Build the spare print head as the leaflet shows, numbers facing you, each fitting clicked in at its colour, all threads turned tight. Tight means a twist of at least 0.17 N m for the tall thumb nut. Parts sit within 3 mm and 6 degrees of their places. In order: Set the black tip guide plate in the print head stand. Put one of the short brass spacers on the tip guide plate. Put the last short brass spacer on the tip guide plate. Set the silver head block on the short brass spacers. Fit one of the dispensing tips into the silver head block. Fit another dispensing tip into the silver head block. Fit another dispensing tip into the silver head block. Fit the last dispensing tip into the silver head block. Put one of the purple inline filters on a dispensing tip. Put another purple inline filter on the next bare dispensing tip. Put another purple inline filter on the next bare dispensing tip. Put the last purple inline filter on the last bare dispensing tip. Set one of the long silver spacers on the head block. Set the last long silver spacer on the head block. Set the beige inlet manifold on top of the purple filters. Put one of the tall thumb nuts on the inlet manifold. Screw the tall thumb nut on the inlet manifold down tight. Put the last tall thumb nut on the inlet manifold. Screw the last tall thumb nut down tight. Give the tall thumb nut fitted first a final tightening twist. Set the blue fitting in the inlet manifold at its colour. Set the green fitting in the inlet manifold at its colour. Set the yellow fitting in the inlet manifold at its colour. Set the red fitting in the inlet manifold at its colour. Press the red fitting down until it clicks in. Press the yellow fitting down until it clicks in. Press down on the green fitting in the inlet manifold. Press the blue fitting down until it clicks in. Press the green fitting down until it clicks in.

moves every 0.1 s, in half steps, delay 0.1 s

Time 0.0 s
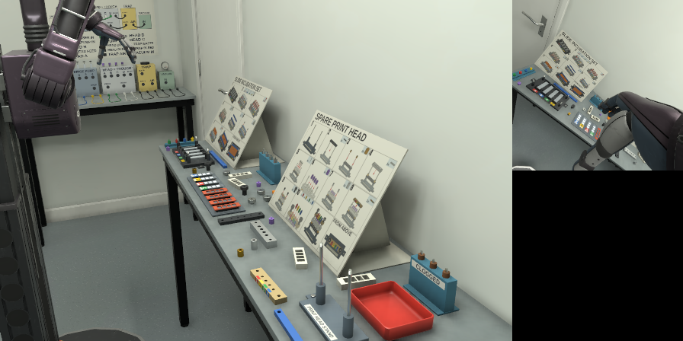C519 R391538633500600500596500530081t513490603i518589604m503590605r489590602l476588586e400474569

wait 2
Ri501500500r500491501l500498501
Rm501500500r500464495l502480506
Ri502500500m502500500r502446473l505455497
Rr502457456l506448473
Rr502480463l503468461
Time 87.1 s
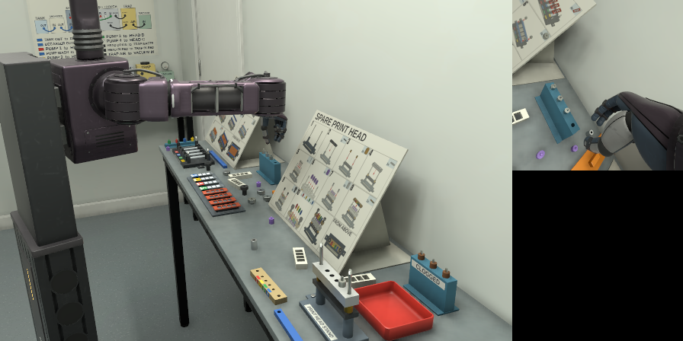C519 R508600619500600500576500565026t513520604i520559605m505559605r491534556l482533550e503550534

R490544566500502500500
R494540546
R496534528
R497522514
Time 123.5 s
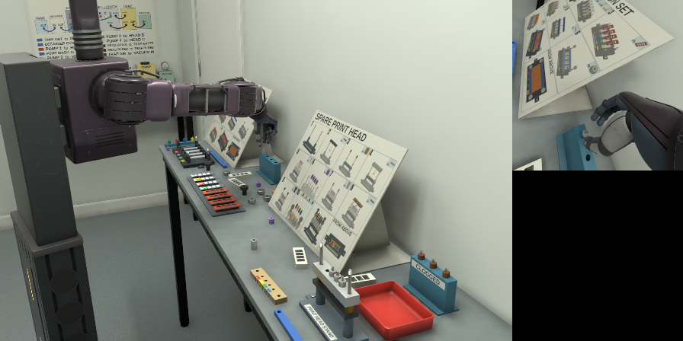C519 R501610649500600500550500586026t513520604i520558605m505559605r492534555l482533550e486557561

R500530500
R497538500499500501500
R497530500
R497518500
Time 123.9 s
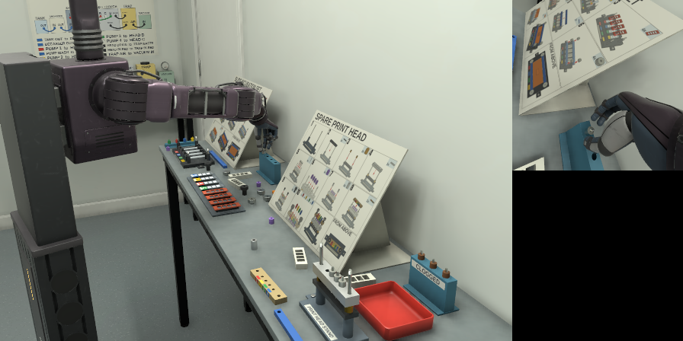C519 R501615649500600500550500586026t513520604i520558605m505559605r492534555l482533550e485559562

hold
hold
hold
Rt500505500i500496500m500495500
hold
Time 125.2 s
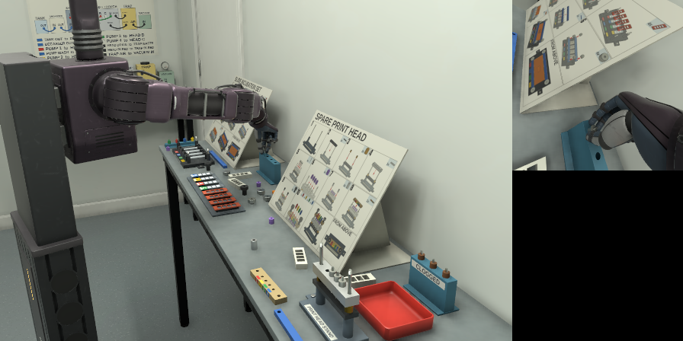C519 R501617649500600500550500586007t513528605i520548605m505548606r492534555l482533550e484561562

Rt500507498i499499499m500497498
Rt501513496i499498498m500494498r500500498l500500498
R497490500t501509498i499500499m500496499
R497470500t501508498i499498499m500495499r500500497l500500498
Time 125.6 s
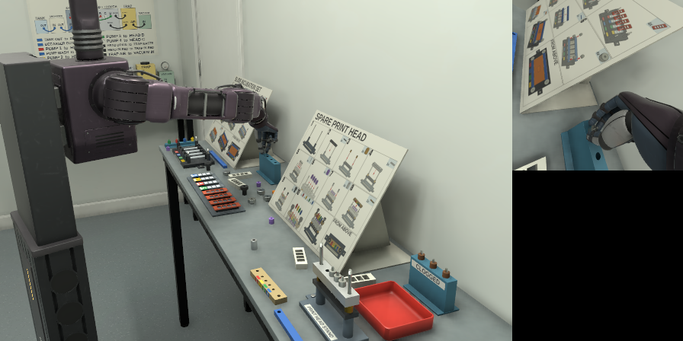C519 R501617649500600500550500586006t513529604i520548605m505548605r492534554l482533549e484561562

R497448500i499497499m500495498l500500498
R497430500i499496499r500500498e513454493
R497424500r500500498l500500498e512452495
R499430499
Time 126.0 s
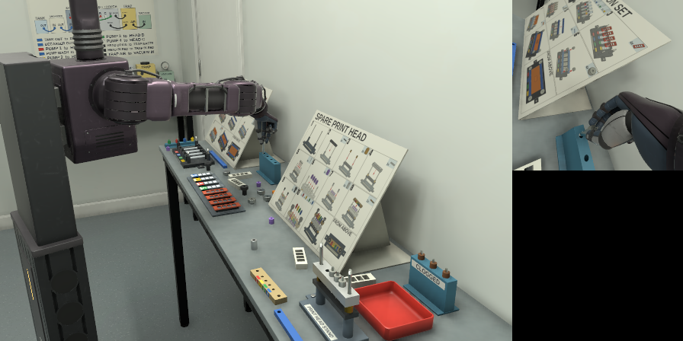C519 R501607649500600500550500586006t514529605i520548605m506547605r492534552l482533547e486556562

R499442490r500500498l500501498
R501452475
R505456449500502500500
R509458421500504500500t499508498r500501499l500501499
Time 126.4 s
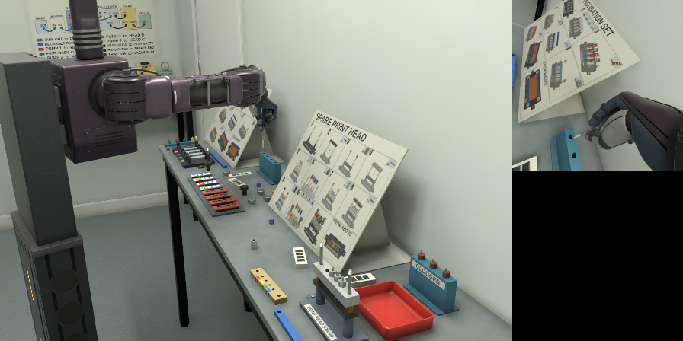C519 R502596646500600500551500586006t514529605i520548605m506547605r492534550l482534545e489549559

R511460400500506500500m499495498
R511464387500506500500t499510497e556474392
R512468383500506500500t500511496m499494497r500501499l500500499e547476389
R512470383499506501500i499496498e537476390
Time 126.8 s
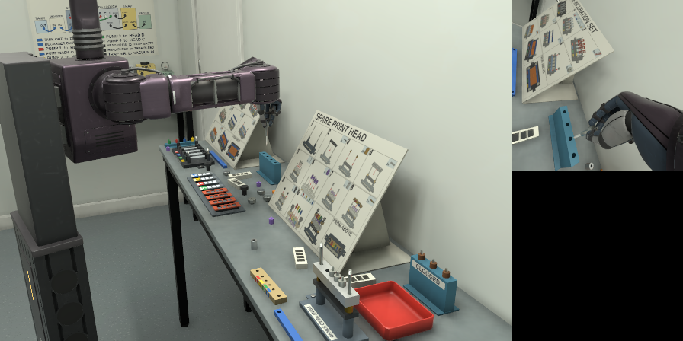C519 R504588627500600500554499584006t513529605i520548605m505547605r492535549l482535544e500544542

R512472383499508501500r499501499e529482387
R511472382499508501500r499501499e521482386
R511474382499510501500
R512474380499510501500
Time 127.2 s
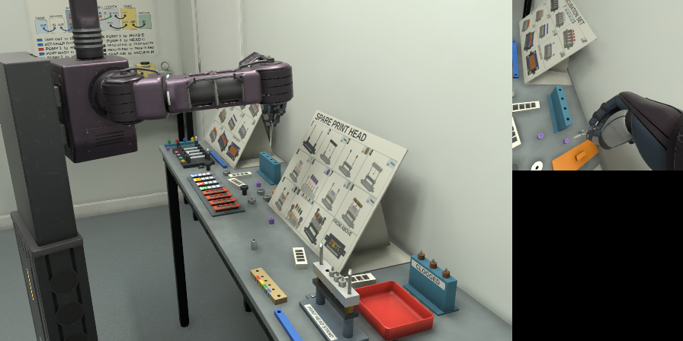C519 R507583604500600501558499582005t514530604i519548605m504547605r491536548l482535543e506540520

R512476383499510501500
R514476382497508500500
R512476380497510500500
R512476380499510501500t499510497i500496499m500494497
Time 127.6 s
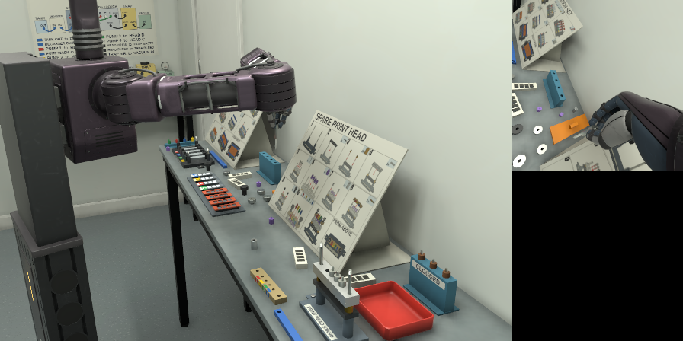C519 R511578581500600500563500578005t514530604i519548605m504547605r491536547l481535543e506539498

R512478380499510501500e460496379
R514478382500510500500e451498387
R511480382500510500500e443504390
R511480382499510501500
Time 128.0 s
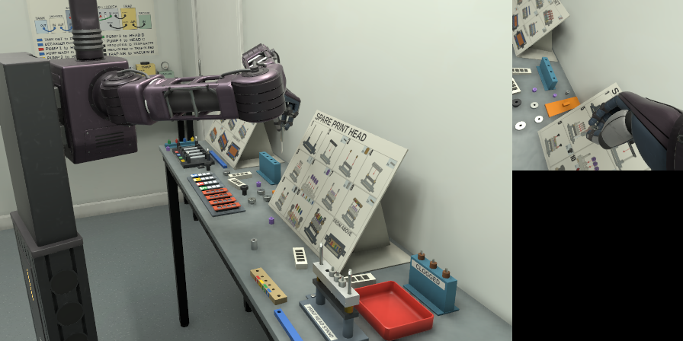C519 R514574558500600501568499573005t513530604i520548605m504547605r491536547l481535543e499539476

R512480380497510500500
R514482382497510500500
R512484383500510500500
R512484383500510500500t498506498i499498500m500495498
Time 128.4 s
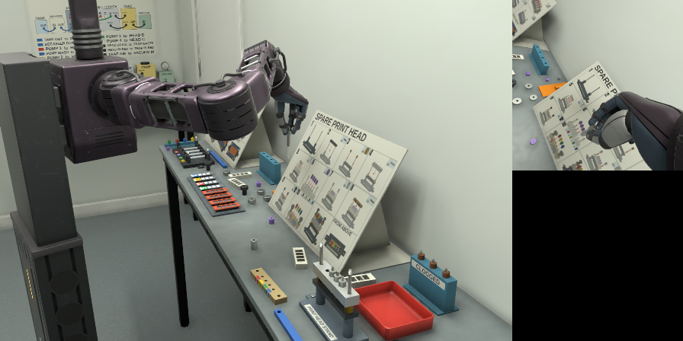C519 R517571535500600500573500568005t513530604i520548605m504547605r491536547l481535543e486541457

R512484383499510501500
R514484382499510501500
R515486383499510501500t498507498
R515490383499510499500
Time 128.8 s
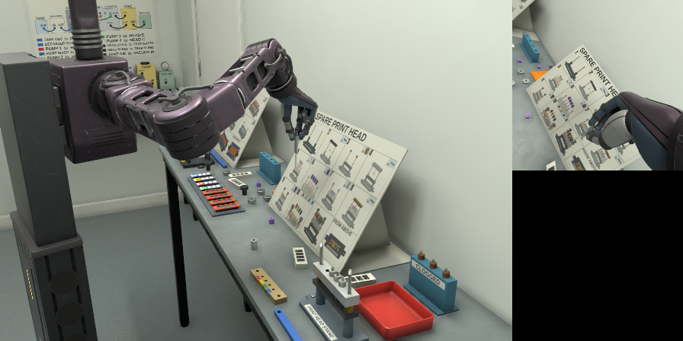C519 R519568511500600501577500563006t513529604i520548606m504547605r491536547l481535543e470545443

R514492382499510499500
R515494380500508500500t499509497i500497499m500494497
R514496382499508501500t499510497m500493497
R515502380497508500500
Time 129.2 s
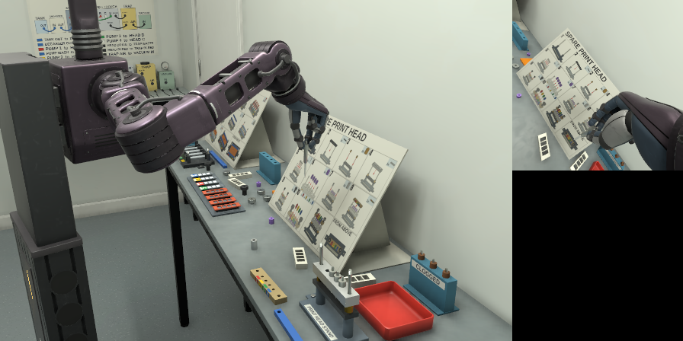C519 R523566488500600501581500559005t512530605i520547605m504547605r491536547l481535543e457547437

R515508383497508500500
R515514383499508499500
R515528389500506500500
R513542396500506500500
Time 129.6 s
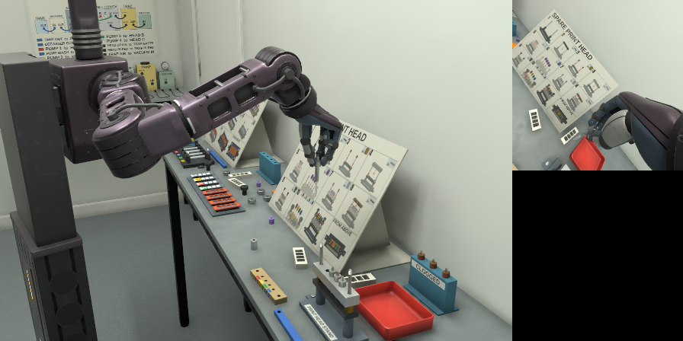C519 R526568465500600501584500554005t512530605i520547605m504547605r491536547l481535543e448548434

R511558411
R509574432
R505580458e485466495
R502574479
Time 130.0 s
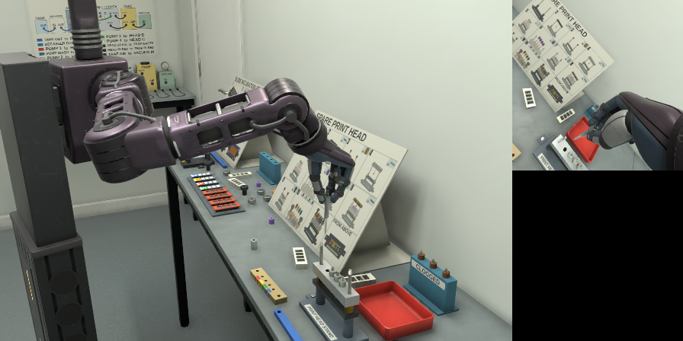C519 R528581448500600501585500553005t512530605i520547605m504547605r491536547l481535543e445550434

R499560493
R500546500
R501530501t500510497m500492496
hold
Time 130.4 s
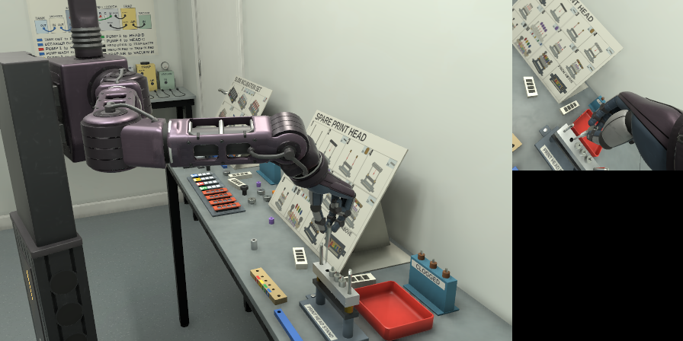C519 R528592446500600501585500553005t512530605i520547605m504547605r491536547l481535543e443546433

hold
hold
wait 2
R500500506
hold
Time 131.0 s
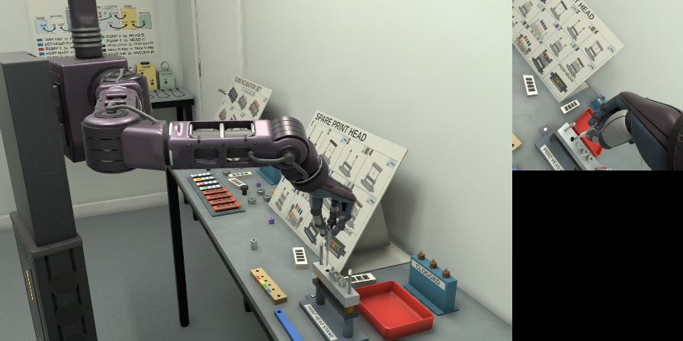C519 R528593446500600500585500553005t513530605i520547605m505547605r491536547l481535543e443547433

Ri499497498
hold
hold
R500500503500500497500
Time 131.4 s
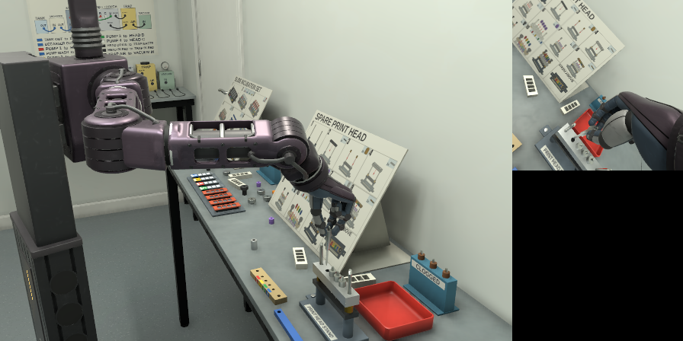C519 R528593446500600500585500553005t513530605i520547605m505547605r491536547l481535543e443547433

R499504501500500494500
R499510501500500494500
R499514501
R501518504
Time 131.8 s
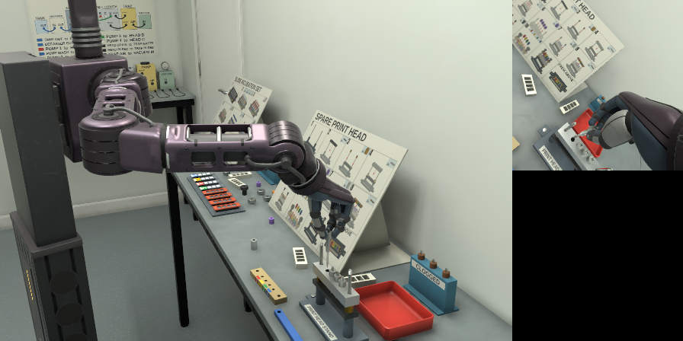C519 R528594446503600501585497553005t513530605i520547605m505547605r491536547l481535543e442547433

R501518504
R501520504
R500520503
R499522501
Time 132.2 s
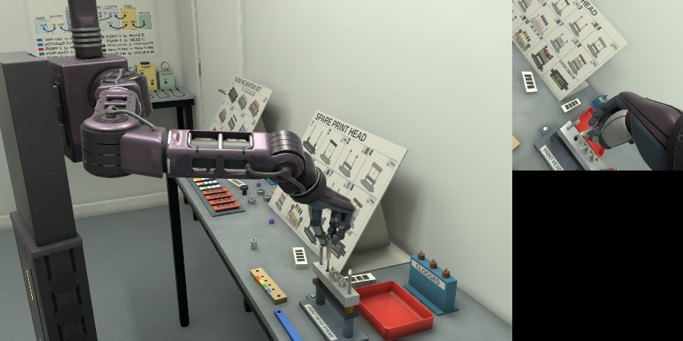C519 R528598446503600501585497553005t513530605i520547605m505547605r491536547l481535543e442548433

R500518503
R500512503
hold
hold
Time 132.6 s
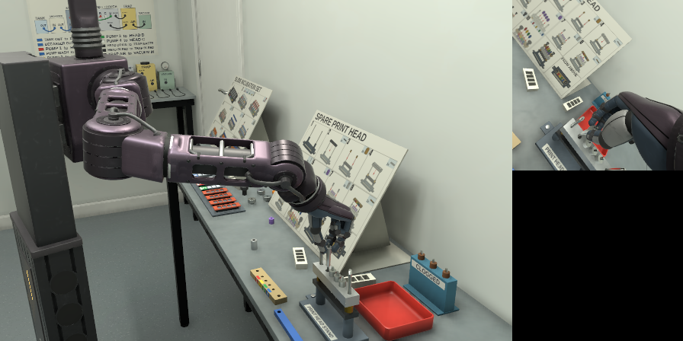C519 R528602446503600501585497553005t513530605i520547605m505547605r491536547l481535543e443549433

hold
R500500503496500498500
R498502504493500498500
R498506504493500498500
R498508504
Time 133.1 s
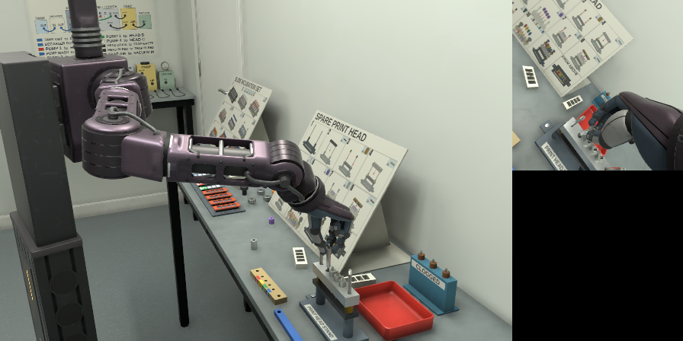C519 R528602446504600498585498553005t513530605i520547605m505547605r491536547l481535543e442549433

R500512503497500500500
R500514503
R500522503
R500528503
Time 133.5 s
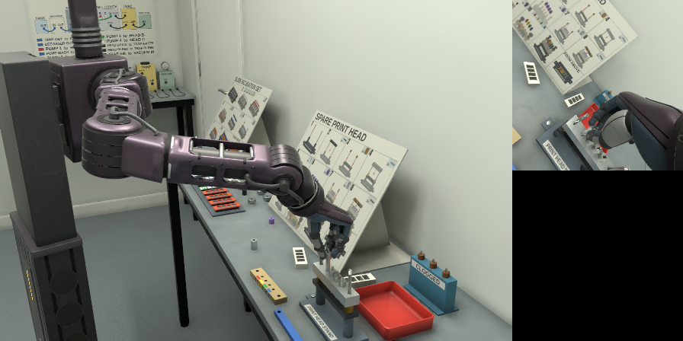C519 R528605446504600496585499553005t513530605i520547605m505547605r491536547l481535543e443549433

R500532503
R500528503
R500516503
hold
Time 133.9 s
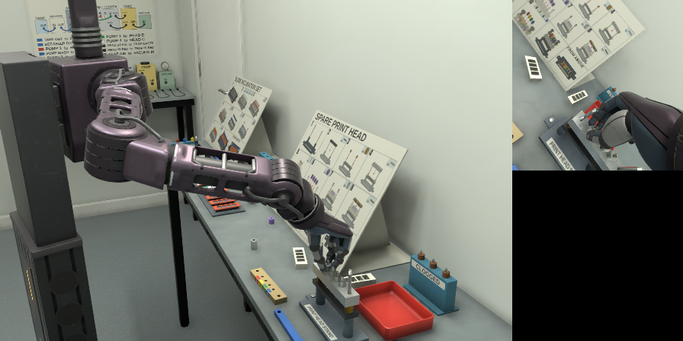C519 R528610446504600496585499553005t513530605i520547605m505547605r491536547l481535543e444550433

hold
Rt499507498i499498500m500494497
Rt500502499i500499500m500498499
Rt500499500i500501500m500501500
Rt500497500i500503500m500503500
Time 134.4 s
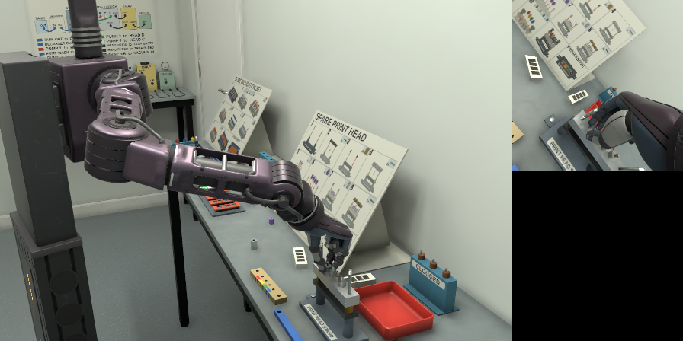C519 R528611446504600496585499553006t513529605i520548605m505547605r491536547l481535543e444550433

Rt500495500i500505500m500505500
Rt500490500i501512500m500512500r500499503l500500501
Rt500493500i500509500m500509500l501498503
Ri500505500r500498505l501498504
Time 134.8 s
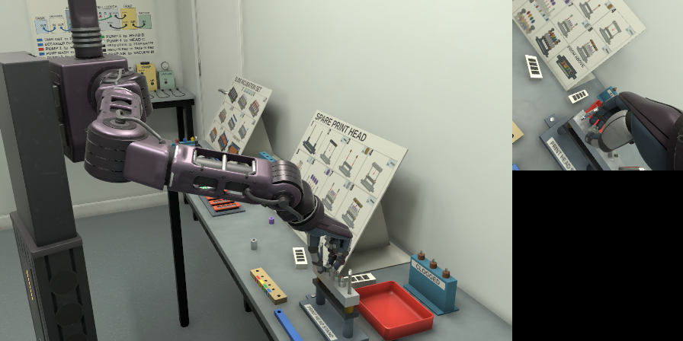C519 R528611446504600496585499553017t513524605i520553605m505553605r491536548l481535543e444550433

Rm501501500r500500503l500499502
Rr500501503l500500501
Rr500500502l500500501
Rr500500502
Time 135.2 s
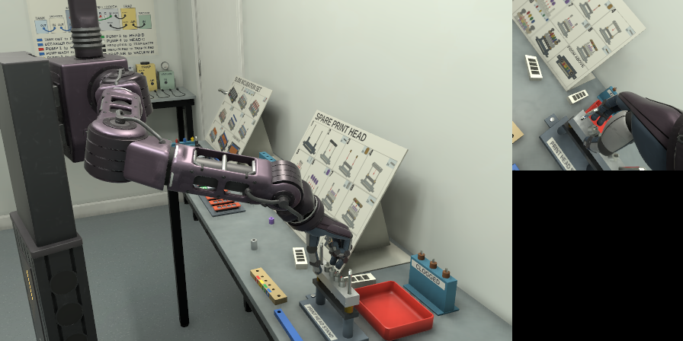C519 R528611446504600496585499553027t513520605i520558605m505559605r491535553l482533547e444550433

Rl500500501
Rr500500501l501500501
R500496503r500499501l501500501
R500480503l501500501
R500462503l500500502
R498444504
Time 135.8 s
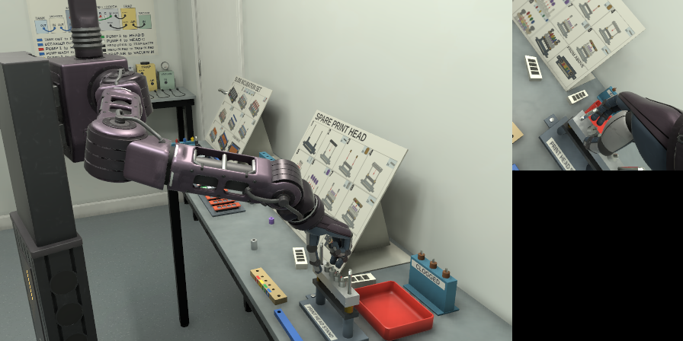C519 R528610446504600496585499553027t513519605i520558605m506559605r491534555l482533549e443550433

R498436504
R501442510
R506454519e503496500
R514466544500502500500
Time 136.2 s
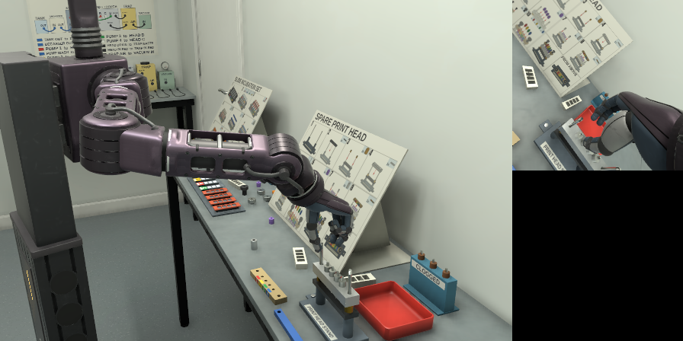C519 R528598447504600496585499553027t513519605i520558605m506559605r491534555l482533550e442547433

R520472572500506500500
R523478599500508500500
R520484617500510500500
R516488624501512501500
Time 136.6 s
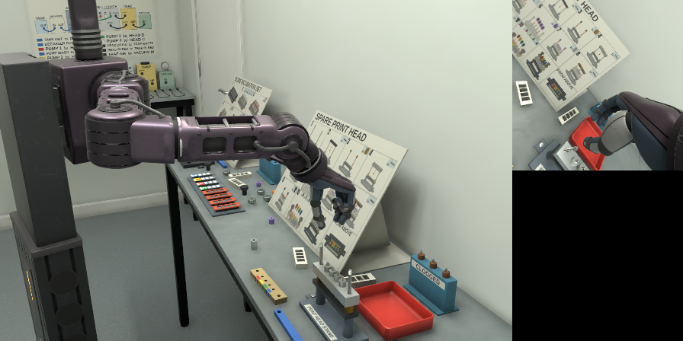C519 R531593458504600496587499550027t513519605i520558605m506559605r491534555l482533550e445544434

R512490625503514500500
R509492625503514500500e560506518
R503494625503516500500
R500496625503516500500
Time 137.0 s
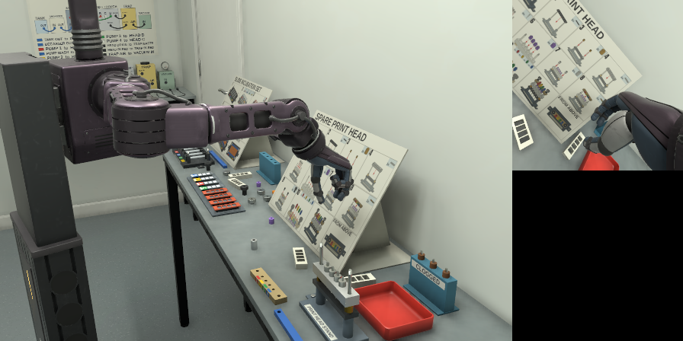C519 R534591482503600497590499543027t513519605i520558605m506559605r491534555l482533550e456543436

R496498626503516500500
R493498626500518500500
R490500626500518500500
R487500625503518500500
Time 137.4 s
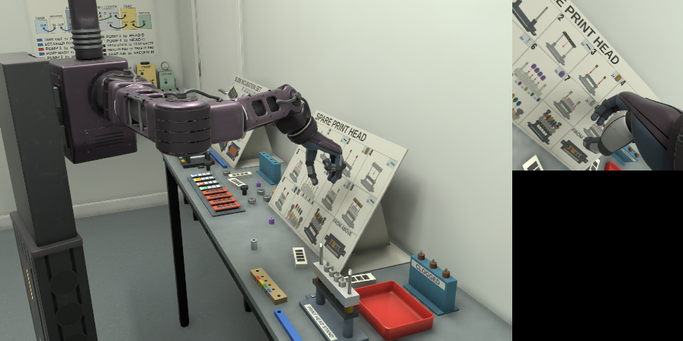C519 R533590506503600497595499533027t513519605i520558605m506559605r491534555l482533550e471544444

R486502621503518500500
R484502610501516501500
R483502597501514501500
R482502593501512501500e560474580
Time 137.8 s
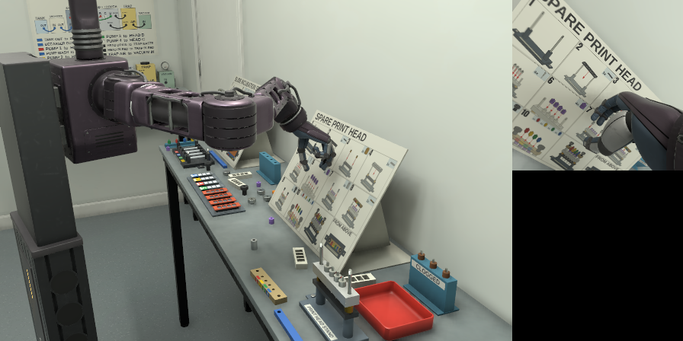C519 R531591529502600498598498521027t513519605i520558605m506559605r491534555l482533550e488547459

R480504600501514501500e558432599
R475502609500516500500e557402624
R472506615500518500500e546406642
R469508618501518499500e532426650
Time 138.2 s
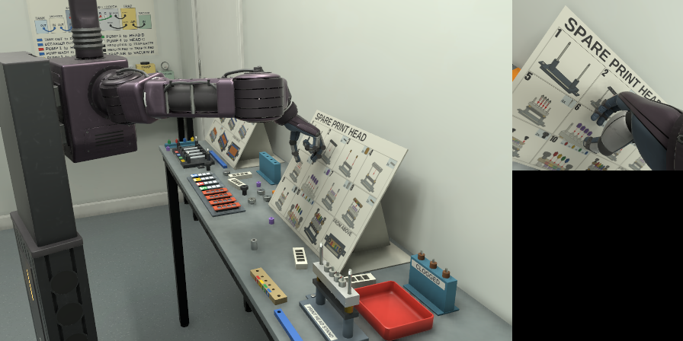C519 R527592548501600498599499512027t513519605i520558605m506559605r491534555l482533550e500537479

R464510617501518499500e517442655
R461512617501518501500e502450656
R457516616501516501500e485454658
R455518614503514500500e469460656
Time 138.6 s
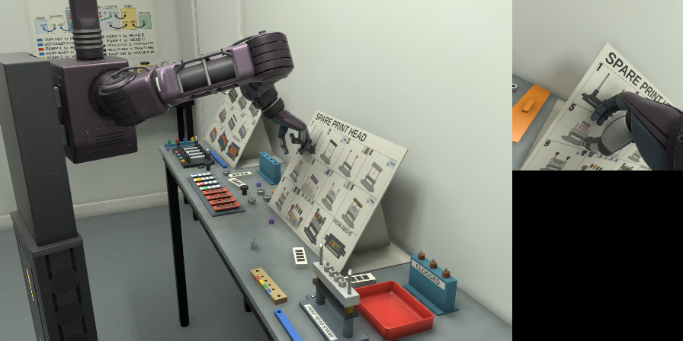C519 R520594570501600499600499500027t513519605i520558605m506559605r491534555l482533550e504524509

R451524613501514499500e455468655
R450526611501514499500e451492642
R446536607500512500500e454522624
R445546602501512501500e457548610
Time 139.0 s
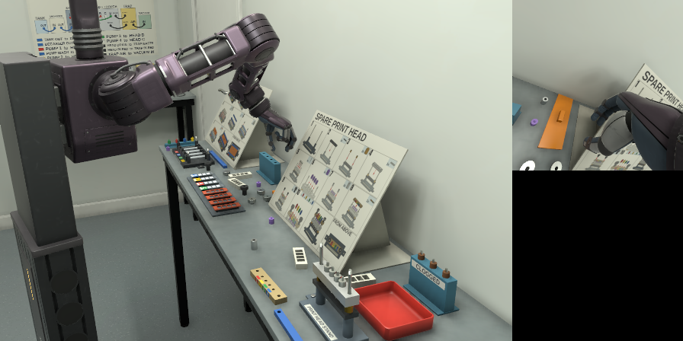C519 R512598592501600499599499490027t513519605i520558605m506559605r491534555l482533550e496518538

R447560590501510501500e460564596
R450570578503508500500e468582578
R456580559e479594554
R467580538e489596532
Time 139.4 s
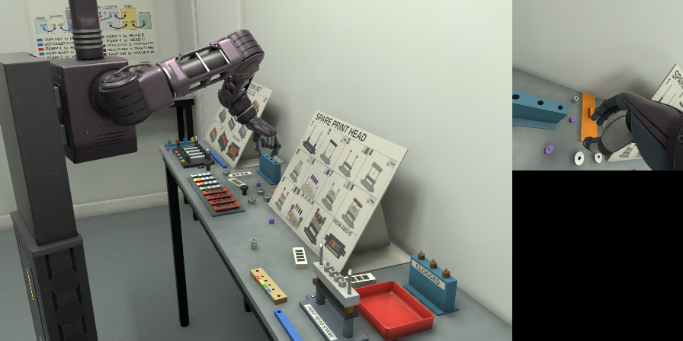C519 R502609610500600499598500482027t513519605i520558605m506559605r491534555l482533550e488530557

R481572520e492580518
R490558509
R494540503e497540503
R497526500e500530500
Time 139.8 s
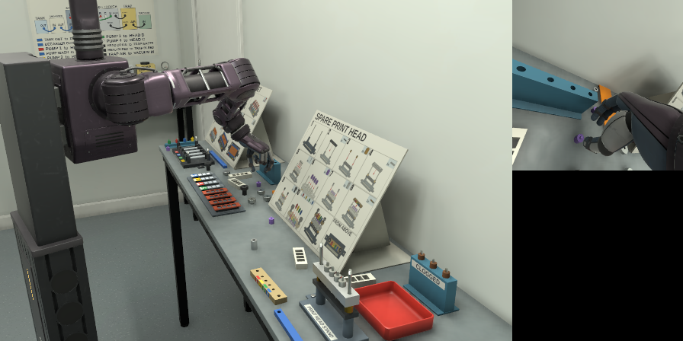C519 R498623616500600500598500482027t513519605i520558605m506559605r491534555l482533550e486545562

R499514499
hold
hold
R497498500
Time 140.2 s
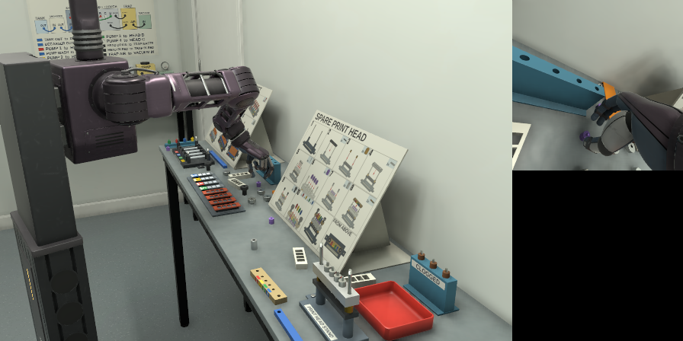C519 R497627616500600500598500482027t513519605i520558605m506559605r491534555l482533550e486549562

hold
hold
R496498498
R494498497
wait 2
R497502500
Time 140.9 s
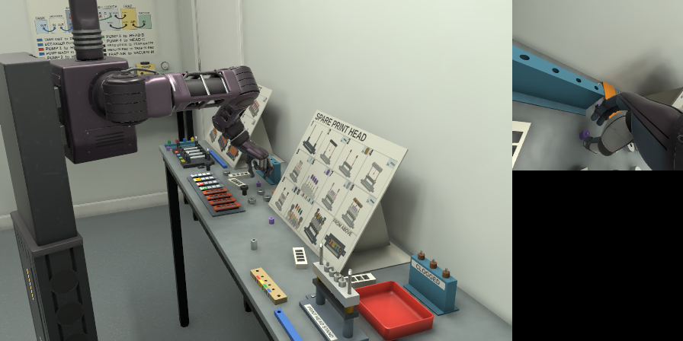C519 R497627616500600500598500482027t513519605i520558605m506559605r491534555l482533550e486549562

R497514500
R494528500499500499500
R494532500
R497528500e494528503
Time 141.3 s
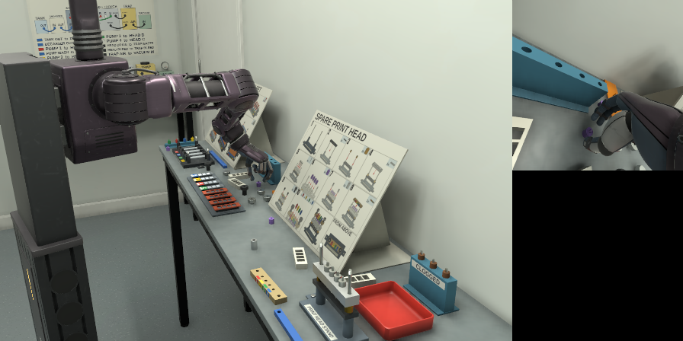C519 R497630616500600500598500482027t513519605i520558605m506559605r491534555l482533550e486551563

R499518499e499522499
Re502514496
hold
R497498500
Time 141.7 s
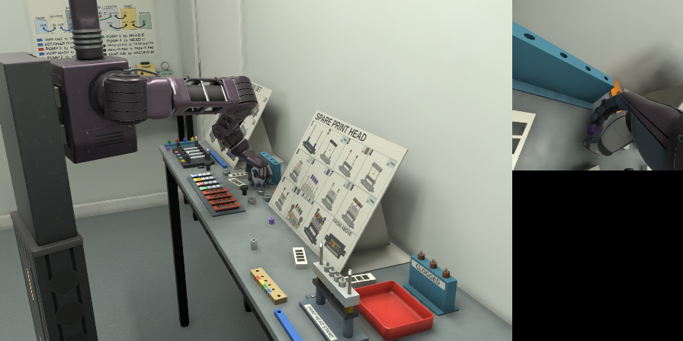C519 R497634615501600500598499482027t513519605i520558605m506559605r491534555l482533550e485555563

hold
Rt500506500i500496501m500495500
hold
Rt500506500i500495500m500495500
Rt500505500i499493500m500495500
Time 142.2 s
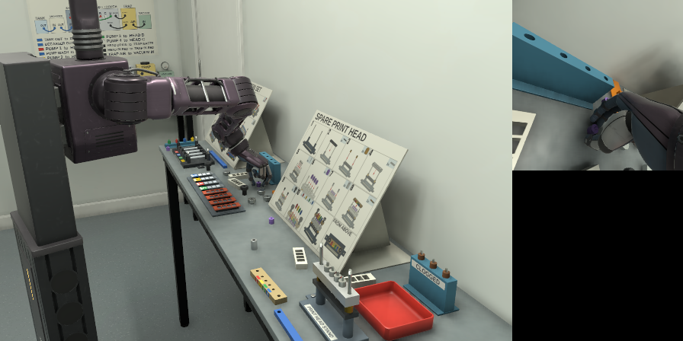C519 R497634615501600500598499482018t513524605i520555606m506555605r491534555l482533550e485555562

Rt500505500i500493500m500495500
Rt500505500i500494500m500495500
Rt500505500i500493500m500494500
Rt500503499i499497499m500499499
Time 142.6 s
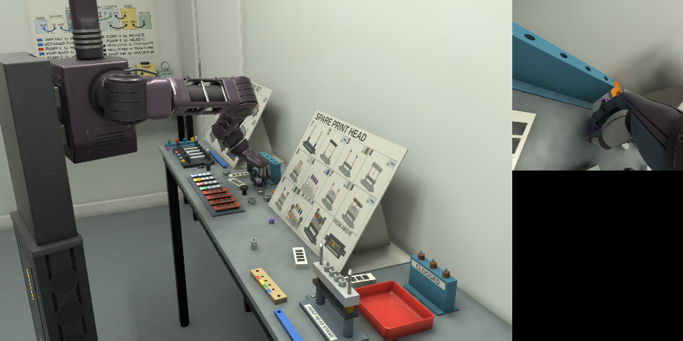C519 R497634615501600500598499482009t513528605i521549606m506550606r491534555l482533550e485555563

Rt500507497i499496498m499497498r500500499l500500499
Rt501512495i498495497m499496497r500500497l501500498
R499488499t501512496
R499470499m500495498l501500498e504466499
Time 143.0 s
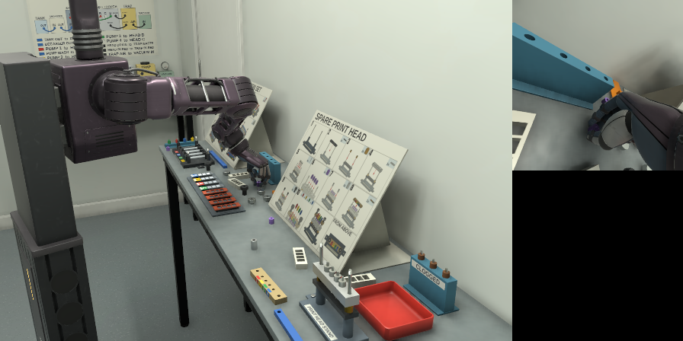C519 R497633615501600500598499482006t513530604i520547606m505549605r491534554l482533549e485555562

R505446485i499494498r500500498l501500498e514444492
R511430465499498501500r500500498
R523426439499496501500r500500498l500500498e536406453
R531430415500494500500e543406434
